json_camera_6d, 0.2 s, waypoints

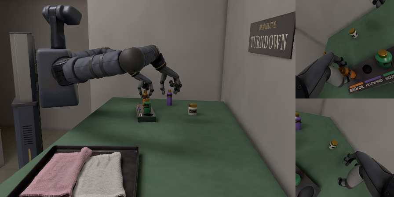R 110 -35 1324, -2 98 21, 95 -5 31, 47, tips 15 16 124, 24 78 126, 7 78 125, -10 40 66, -22 39 60. L -14 -17 1548, -1 98 22, -97 4 -22, 21, tips 15 -28 124, 24 -63 126, 7 -64 125, -10 -43 56, -22 -42 50. Base. Camera 404, 1 -98 -21
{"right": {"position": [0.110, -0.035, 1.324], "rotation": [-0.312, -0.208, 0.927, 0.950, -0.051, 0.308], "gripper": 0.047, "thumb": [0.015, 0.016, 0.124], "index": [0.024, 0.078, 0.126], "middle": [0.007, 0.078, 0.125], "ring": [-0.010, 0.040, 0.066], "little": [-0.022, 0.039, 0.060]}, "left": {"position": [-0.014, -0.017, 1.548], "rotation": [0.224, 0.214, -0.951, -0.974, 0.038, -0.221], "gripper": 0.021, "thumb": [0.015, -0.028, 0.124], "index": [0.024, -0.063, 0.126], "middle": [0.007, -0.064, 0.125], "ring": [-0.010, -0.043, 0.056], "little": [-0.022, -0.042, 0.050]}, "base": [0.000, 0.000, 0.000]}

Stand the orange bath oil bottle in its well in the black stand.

{"right": {"position": [0.110, -0.035, 1.324], "rotation": [-0.312, -0.208, 0.927, 0.950, -0.051, 0.308], "gripper": 0.047, "thumb": [0.015, 0.016, 0.124], "index": [0.024, 0.078, 0.126], "middle": [0.007, 0.077, 0.125], "ring": [-0.010, 0.040, 0.066], "little": [-0.021, 0.039, 0.059]}, "left": {"position": [-0.014, -0.008, 1.550], "rotation": [0.224, 0.213, -0.951, -0.975, 0.038, -0.221], "gripper": 0.007, "thumb": [0.017, -0.041, 0.121], "index": [0.023, -0.056, 0.123], "middle": [0.006, -0.059, 0.123], "ring": [-0.010, -0.043, 0.056], "little": [-0.021, -0.041, 0.051]}, "base": [0.000, 0.000, 0.000]}
